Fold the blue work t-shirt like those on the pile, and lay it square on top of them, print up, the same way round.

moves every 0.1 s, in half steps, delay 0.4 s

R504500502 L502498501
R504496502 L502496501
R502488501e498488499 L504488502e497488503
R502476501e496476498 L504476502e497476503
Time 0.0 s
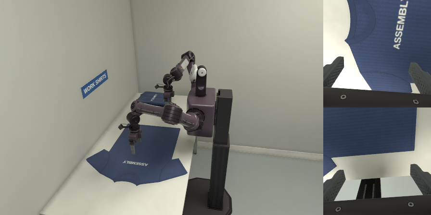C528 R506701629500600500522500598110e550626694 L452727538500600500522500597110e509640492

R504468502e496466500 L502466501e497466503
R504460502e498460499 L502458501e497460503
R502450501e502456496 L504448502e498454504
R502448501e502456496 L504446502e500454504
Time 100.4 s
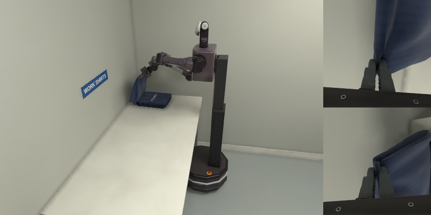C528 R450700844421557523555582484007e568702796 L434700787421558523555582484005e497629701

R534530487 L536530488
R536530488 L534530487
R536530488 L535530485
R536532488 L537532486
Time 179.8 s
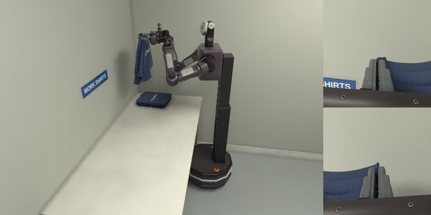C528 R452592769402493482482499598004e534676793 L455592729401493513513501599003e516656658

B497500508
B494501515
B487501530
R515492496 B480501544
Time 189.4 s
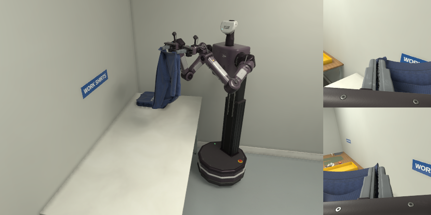C528 R496603675431500427427500569004e554682747 L522603643412499452452500588003e623662626

R492550494505500494500 L492550492506500492500
R494548493505500494500 L494548493505500494500
R494544495505500494500 L494544493505500494500
R495540496505500494500 L494540493504498495500
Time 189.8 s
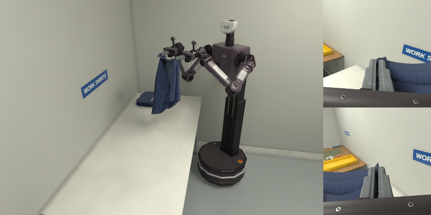C528 R494614673432506427427501569004e556686751 L520614641413506452452499588003e625667626

R495534496504500495500 L496536494504498495500
R495530496503500497500 L498530495504500495500
R499522497503500497500 L499522497
R502512501 L500512500
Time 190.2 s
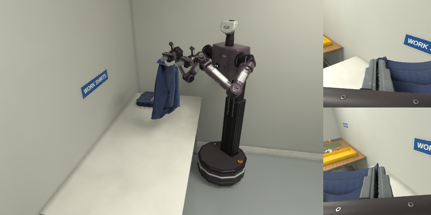C528 R492625671432512428427502569004e558689754 L518625639413513453452498588003e628672628

hold
hold
hold
hold
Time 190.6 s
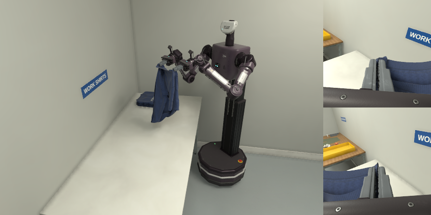C528 R490632670432517428428502569004e559691756 L516632638413517453452496588003e629675629

hold
hold
hold
hold
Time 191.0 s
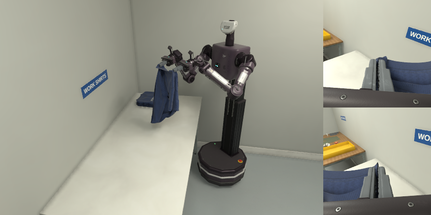C528 R490633670432517428428502569004e559691757 L516633638413517453452496588003e629675628

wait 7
R502512501501500498500 L503512499502498496500
R502526501503500497500 L503526499
R500536500504498495500 L502536501504500495500
R500540500504498495500 L501542498504500495500
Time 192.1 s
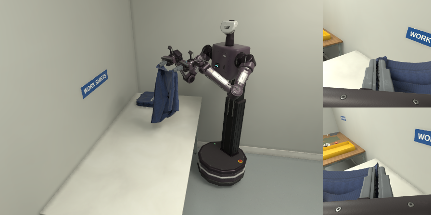C528 R490633670432517428428502569004e559691757 L516633638413517453452496588003e629675628

R499548497505500494500 L499550497505500494500
R497550497507500494500 L498552495505500494500
R494552493507500494500 L494552493505500494500
R493550490505500494500 L494550489505498494500
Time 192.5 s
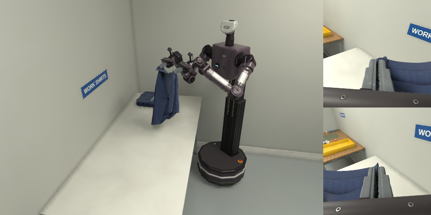C528 R490638669433520429427503569004e560693758 L516638638414520453452496587003e631677629

R494548489505500494500 L494548489506498492500
R492546488506500492500 L493546486506500492500
R488542482506500492500 L490544478505500494500
R488538473507498494500 L487540470505500494500
